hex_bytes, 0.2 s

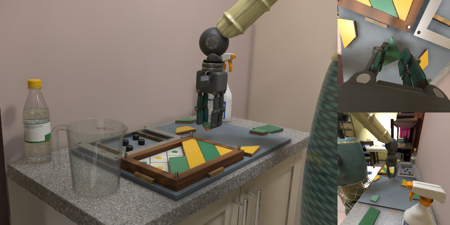R 132 254 1018, 0 100 -1, -77 0 64, 37. Camera 339, 1 23 97, 100 -3 0

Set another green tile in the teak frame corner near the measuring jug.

A517F77A57FB7FC6C2C0C
